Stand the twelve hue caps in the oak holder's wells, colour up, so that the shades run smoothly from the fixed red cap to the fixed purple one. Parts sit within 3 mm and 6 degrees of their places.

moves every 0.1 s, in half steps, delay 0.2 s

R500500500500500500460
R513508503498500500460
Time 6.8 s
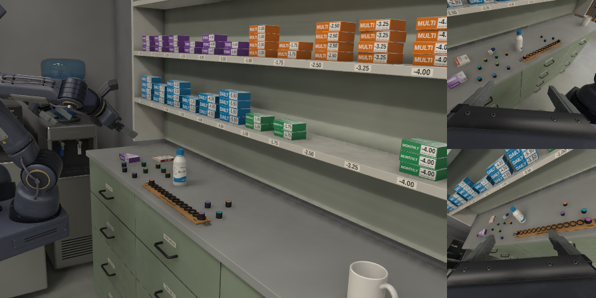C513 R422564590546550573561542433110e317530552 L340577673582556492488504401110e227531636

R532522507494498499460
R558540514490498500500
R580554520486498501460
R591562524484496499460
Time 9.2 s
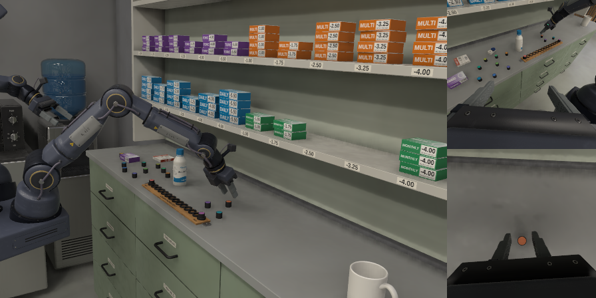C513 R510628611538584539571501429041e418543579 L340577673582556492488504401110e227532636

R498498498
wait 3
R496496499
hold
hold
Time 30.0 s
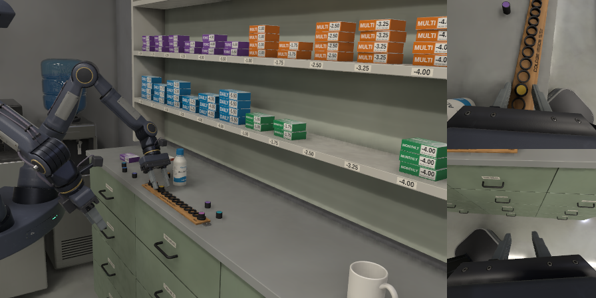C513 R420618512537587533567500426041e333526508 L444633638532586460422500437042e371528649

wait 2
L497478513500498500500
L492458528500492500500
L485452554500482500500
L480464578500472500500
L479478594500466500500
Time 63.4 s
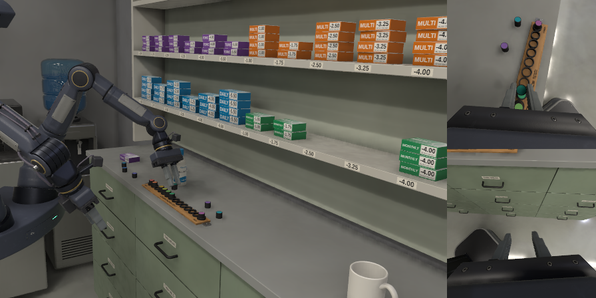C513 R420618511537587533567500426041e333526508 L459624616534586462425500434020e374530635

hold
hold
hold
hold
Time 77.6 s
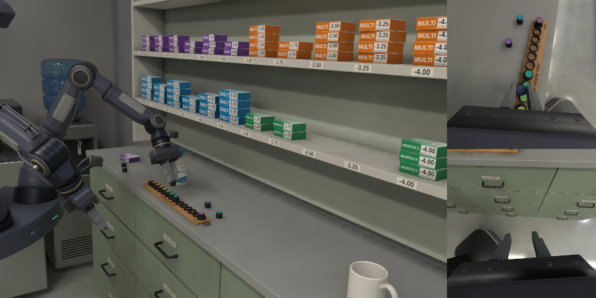C513 R420618512537587533567500425041e333526508 L458622622535584459424500435020e373529638

L552502409
L550506408
L542512418
L532516438
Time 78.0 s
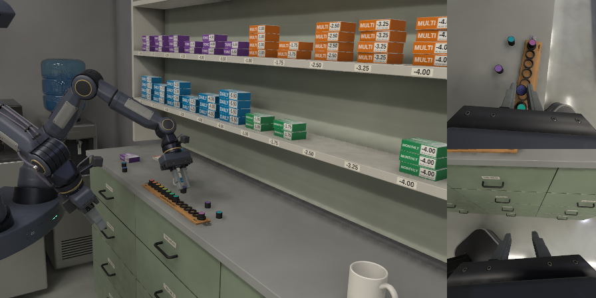C513 R420618511537587533567500426041e333526508 L470622602534584458422500437020e380536626

L522514459
L515512472
L506506489
hold
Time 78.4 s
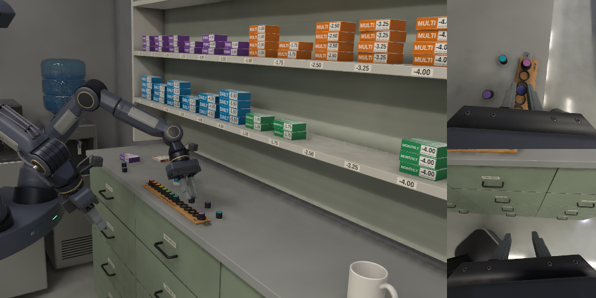C513 R420618511537587533567500426041e333526508 L477626588534584458422500437020e385544617

L498498502
hold
hold
hold
hold
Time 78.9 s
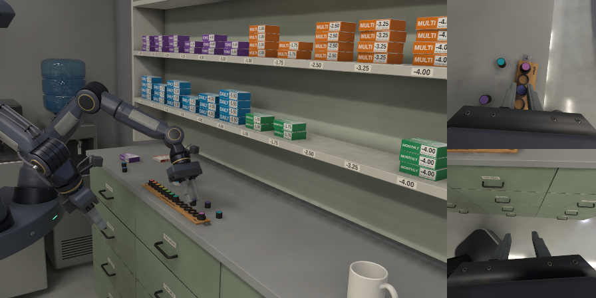C513 R420618511537587533567500426041e333526508 L478627586534584458422500437020e386545616

L497498505
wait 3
L496510501
L496522499
L496528501
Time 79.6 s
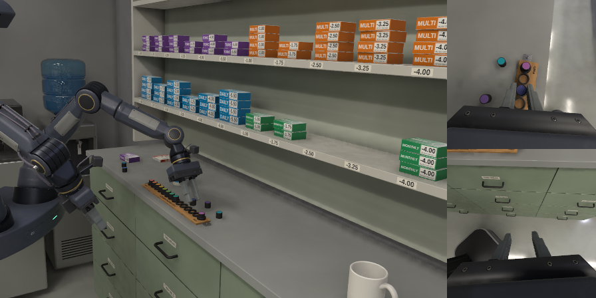C513 R420618511537587533567500426041e333526508 L478627586534584458422500437020e386545616

L498524500500500500522
L498516500
L498510500
hold
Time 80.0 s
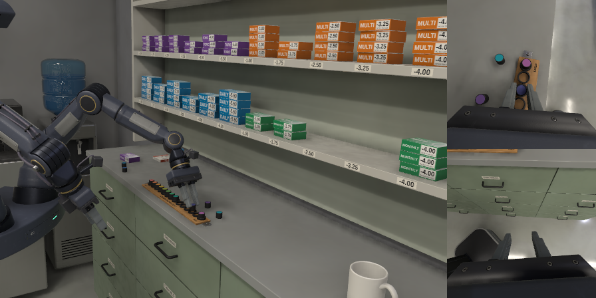C513 R420618511537587533567500426041e333526508 L478632586534584458422500437020e387547616

hold
hold
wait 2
L502476510500498500500
L510454520500496500500
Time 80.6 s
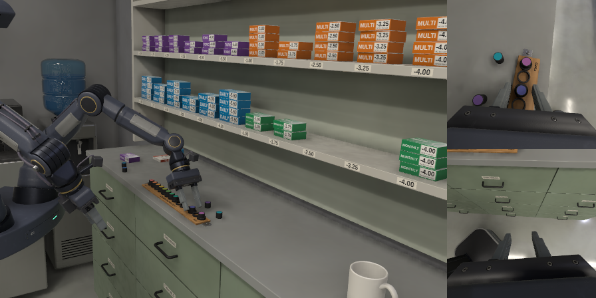C513 R420618511537587533567500426041e333526508 L478633586534584458422500437042e388547616

L530450547500492500500
L548468572498490500500
L552488581500490500500
L543506567500490500500
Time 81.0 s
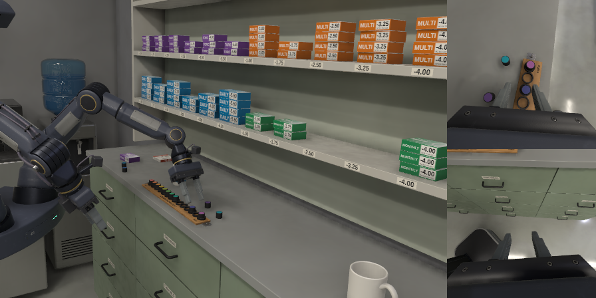C513 R420618511537587533567500426041e333526508 L480627590535584459424500435042e388546618

L525518542
L513522524500494498500
L504512509
hold
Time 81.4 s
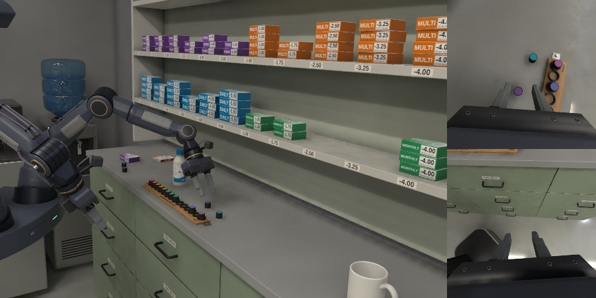C513 R420618512537587533567500426041e333526508 L490627604538584461428500430042e394551624

hold
L498498500
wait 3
L498498500
hold
hold
L498510498
L498522498
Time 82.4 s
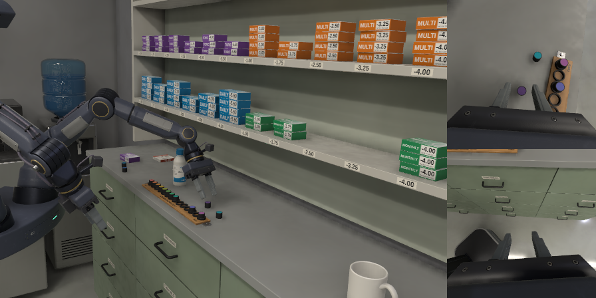C513 R420618511537587533567500426041e333526508 L491629604539584462429500429042e394551624

L498528500
L498526500500500500467
L496518501
L496510501
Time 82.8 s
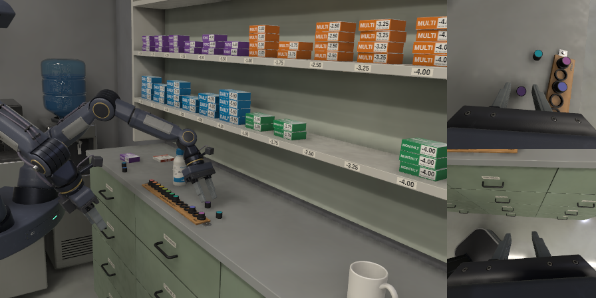C513 R420618511537587533567500426041e333526508 L491632604539584462429501429042e395553624

L498502502
hold
hold
hold
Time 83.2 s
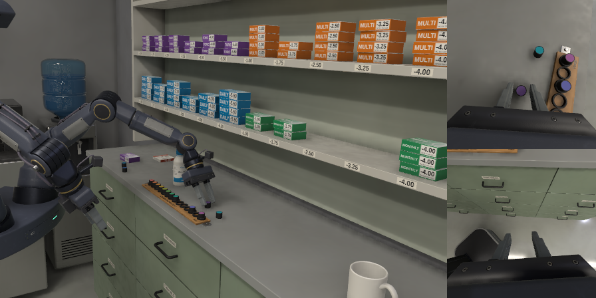C513 R420618511537587533567500426041e333526508 L490635604539584462429500429026e396554624

hold
hold
L498478498
L494454493498502500500
L488438472500506500500e482482481
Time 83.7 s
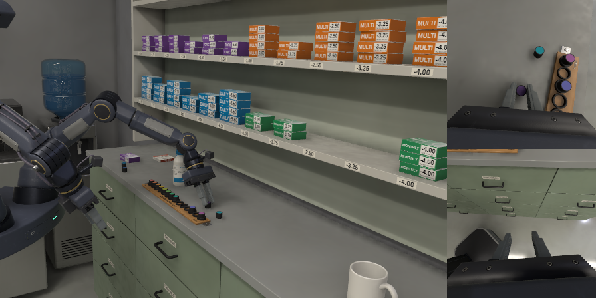C513 R420618511537587533567500426041e333526508 L490635604539584462429500429021e396554624

L479440447500508500500
L473458422500510500500
L472480414500508500500
L473502422500508500500
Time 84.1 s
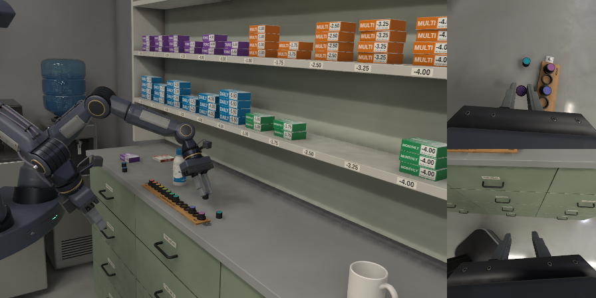C513 R420618511537587533567500426041e333526508 L488624596537584460427500432021e392550621

L476512436500506500500
L484520463500506500500
L490520480
L497512495
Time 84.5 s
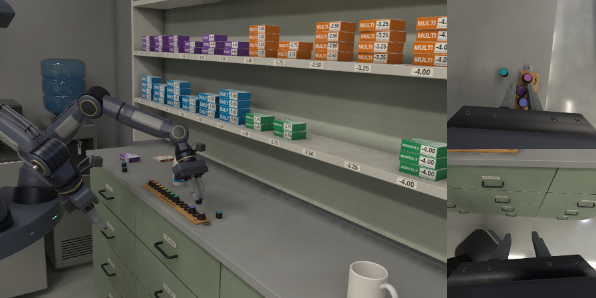C513 R420618511537587533567500426041e333526508 L483624581535584458423500436021e389549614

hold
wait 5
L497498505
hold
hold
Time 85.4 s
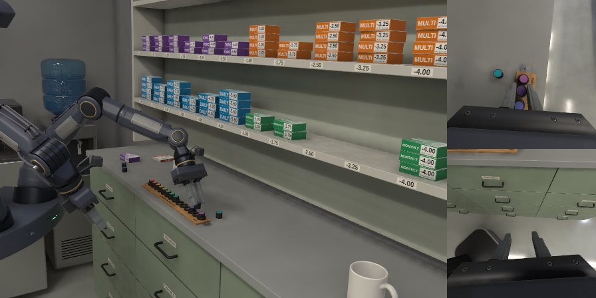C513 R420618511537587533567500426041e333526508 L482627579534584458422500437021e389550613

hold
L498512500
L496524499
L496528499
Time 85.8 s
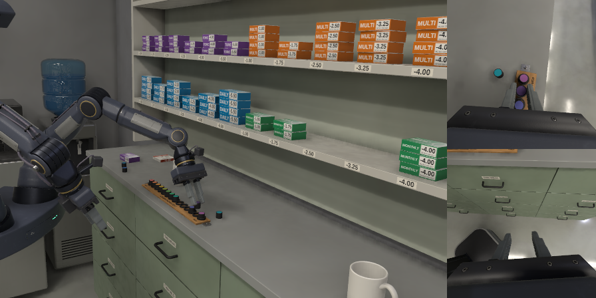C513 R420618511537587533567500426041e333526508 L482627579534584458422500437021e389550613

L498522500500500500521
L498516502
L498510502
hold
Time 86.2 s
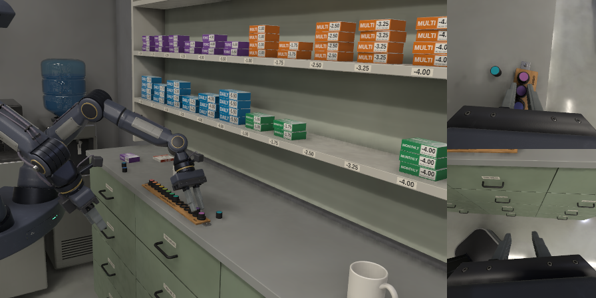C513 R420618511537587533567500426041e333526508 L482632579534584458422500437021e390552612

hold
hold
hold
hold
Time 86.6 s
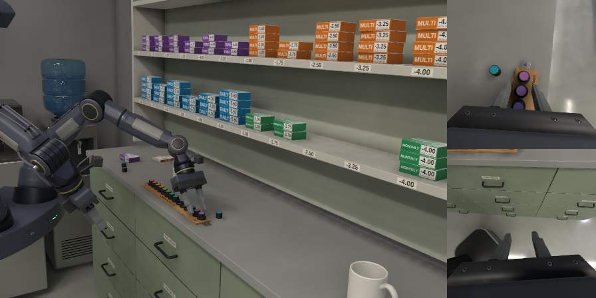C513 R420618511537587533567500426041e333526508 L482633579534584458422500437042e390552612

hold
L502478502
L513458503498498498500
L544450507495492497500
L572464511495488497500
L578488512495490497500
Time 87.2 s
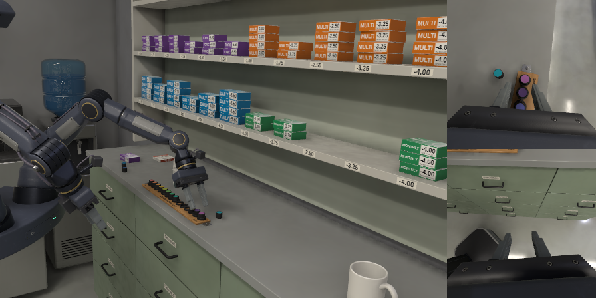C513 R420618511537587533567500426041e333526508 L484628579535583457423500436042e390551613

L566506511497490497500
L540518508497492497500
L519518504497496497500
L507512503
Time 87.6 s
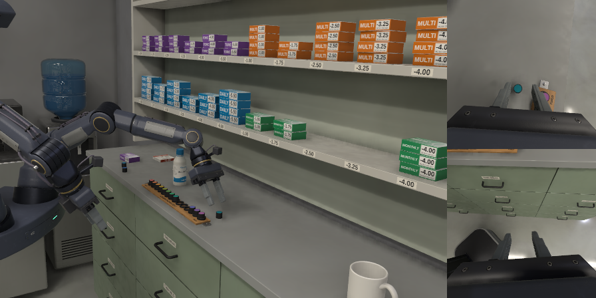C513 R420618511537587533567500426041e333526508 L499626581540582459428500430042e398562615

hold
hold
hold
hold
L498510502
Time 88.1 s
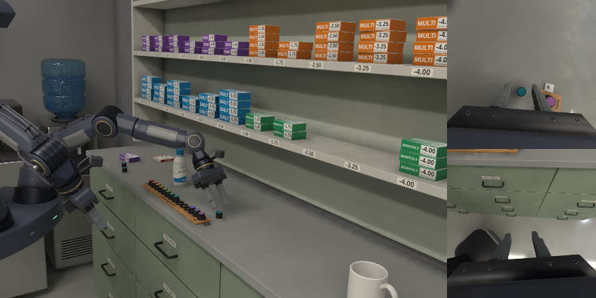C513 R420618511537587533567500426041e333526508 L501629581541581458429500430042e400566615

L496520501
L496528501
L498522500500500500468
L498518502
L498510502
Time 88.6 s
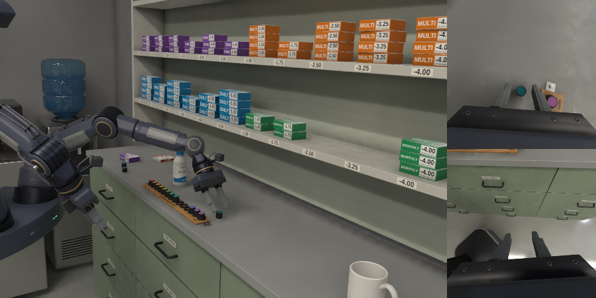C513 R420618511537587533567500426041e333526508 L501632581541581458429500430042e400567615

L497504503
hold
hold
hold
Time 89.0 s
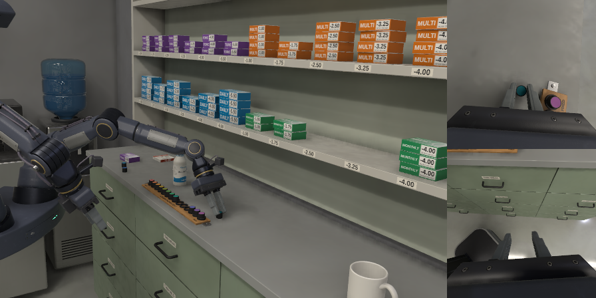C513 R420618511537587533567500426041e333526508 L501635581541581458429500430021e401568615

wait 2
L495476505
L488452509500502500500e487476499
L464432524500508500500
L437438542500512500500
L418458558500514500500
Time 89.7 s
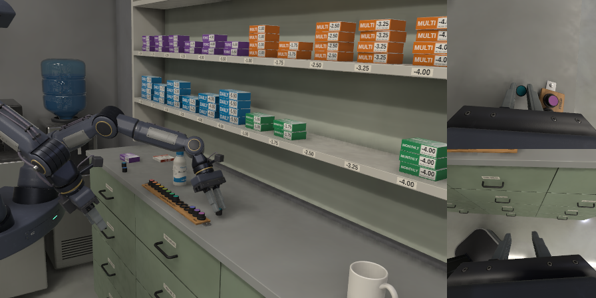C513 R420618511537587533567500426041e333526508 L500631582541581458429500430020e400565615

L405482563500514500500
L402498566500514500500
L405502563500514502500
L418506556500512502500
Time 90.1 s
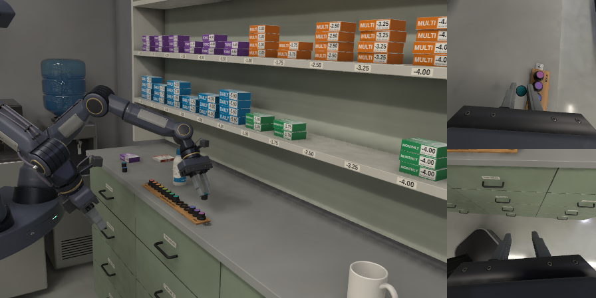C513 R420618511537587534567500426041e333526508 L485622592538581454423500437021e389546622

L432512545500512502500
L455518530e488488521
L475520518500506500500e500500508
L489514506
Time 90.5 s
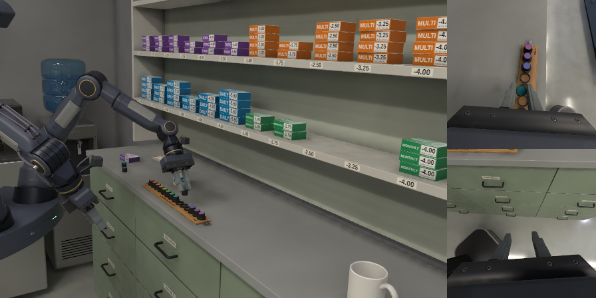C513 R420618512537587533567500426041e333526508 L468623603533581451417500444021e381536632

hold
L497500503
hold
L498500502
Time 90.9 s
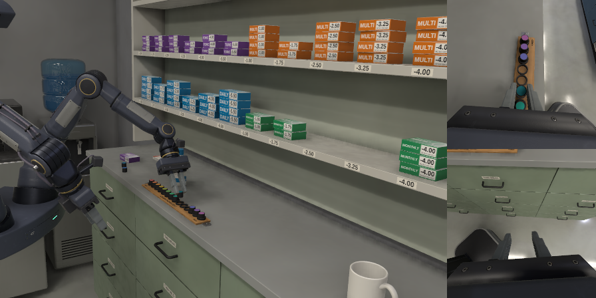C513 R420618511537587533567500426041e333526508 L465626605532581450416500446020e381535633

L498510500
L498522498
L498526498
L498522500500500500522
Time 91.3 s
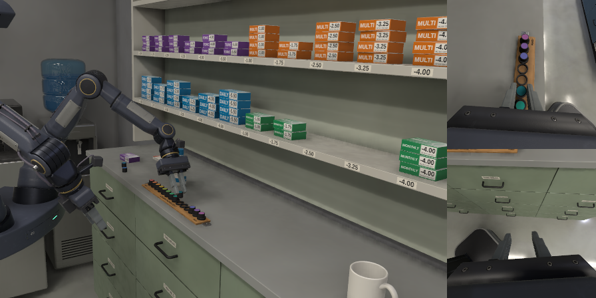C513 R420618511537587533567500426041e333526508 L465627605532581450416500446020e381536633

L498516502
L498510500
L498504500
hold
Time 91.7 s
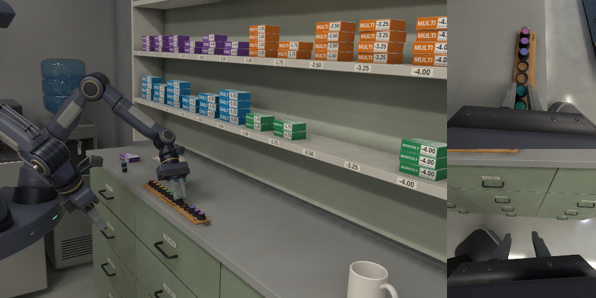C513 R420618511537587533567500426041e333526508 L465632605532581450416500446020e383538633

hold
hold
hold
hold
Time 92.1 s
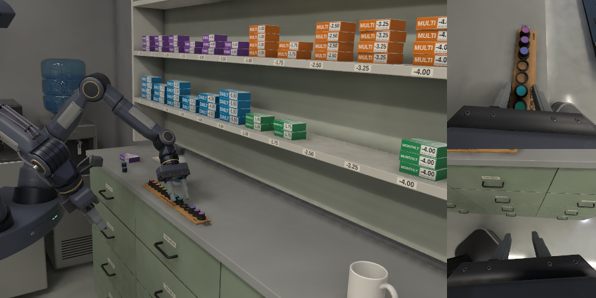C513 R420618511537587533567500426041e333526508 L465633605532581451416500446042e384538633

L494476509500498500500
L487456523500496500500
L471452555500490500500
L457468585500484502500
L450482601500482502500
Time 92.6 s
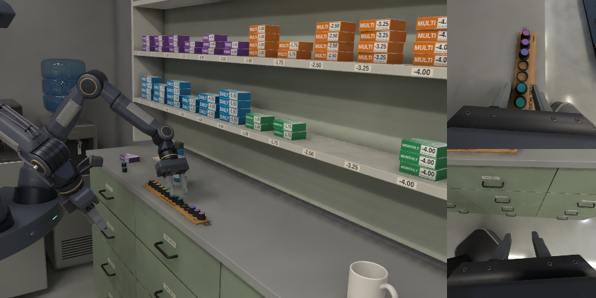C513 R420618511537587533567500426041e333526508 L463627608533581451417500444042e381535634

L448494603500482502500
L449500605502480502500
L446500610503480503500
L443500608501480504500
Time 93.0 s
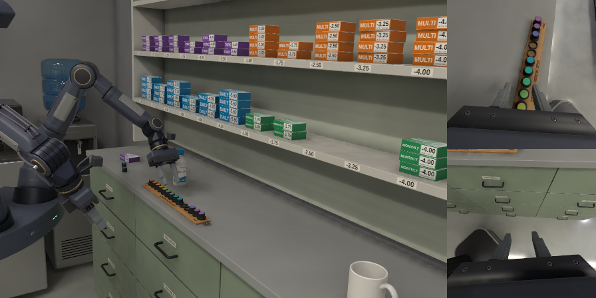C513 R420618512537587533567500426041e333526508 L454624628538581456425499434042e372528644

L445500606500482502500e465486536
L444500602502482502500
L444500600502482502500
L440500603500480502500
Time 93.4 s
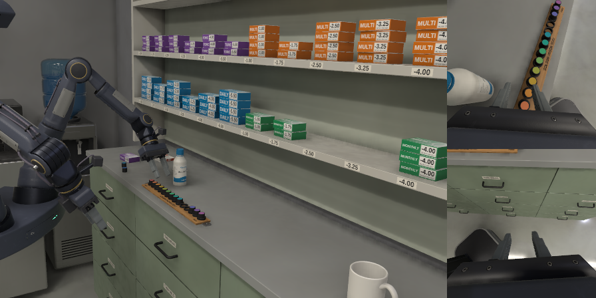C513 R420617512537587533567500426041e333526508 L443624651543582462435499424042e363524653

L436500602500480502500
L435500598503482503500
L435498598503482503500
L431498598500480502500
